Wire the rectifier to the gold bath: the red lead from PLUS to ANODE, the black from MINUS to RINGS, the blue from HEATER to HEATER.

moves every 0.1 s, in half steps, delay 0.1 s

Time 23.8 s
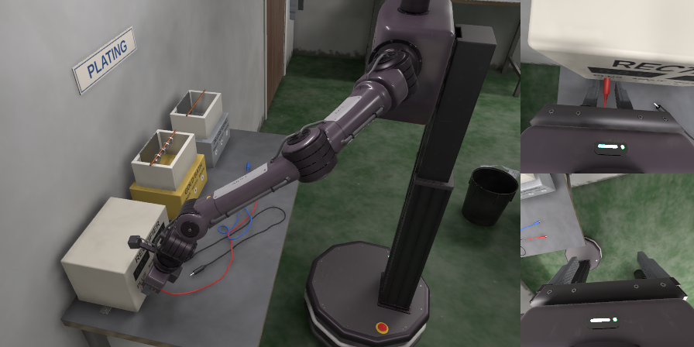C538 R535620650500600500532500595110e608548631 L428717413451586511522500598028e528619421

hold
hold
L511488500
L522476499e512474479
L540462512500506500500e529462461
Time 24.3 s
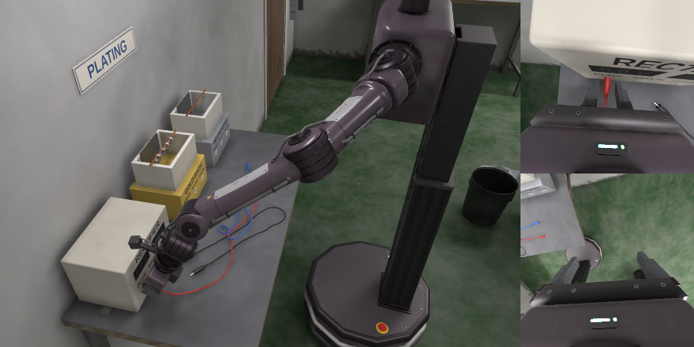C538 R535620649500600500531500595110e608548631 L429716412451586511522500598028e529618420

L556456535500514500500
L558466563500522500500
L556486588500530500500
L553496602500534500500
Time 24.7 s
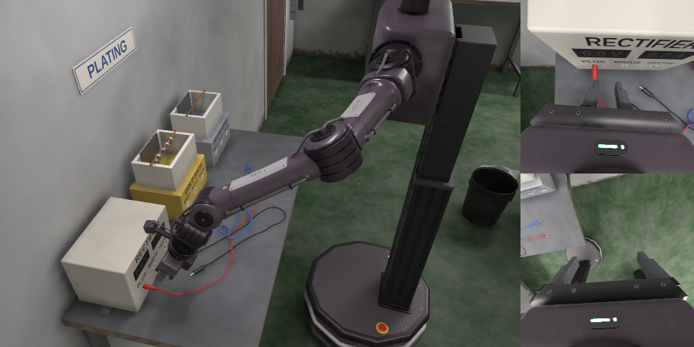C538 R535620649500600500531500595110e609548631 L439709419452586515531500595028e539610410

L551498601500534500500
L552496599500534500500
L556496600501534498500
L556496599501534498500
